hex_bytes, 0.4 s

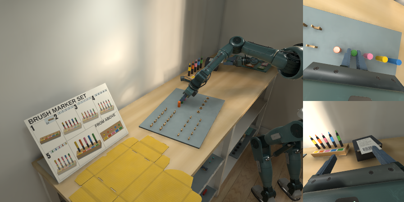R 613 688 1720, -87 18 45, 46 0 89, 110. L 199 753 1230, -43 87 25, 49 0 87, 17. Base. Camera 795, 0 53 85, 100 0 0

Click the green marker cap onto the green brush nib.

8008008008008008000008BF80569E800800800FEF800800800
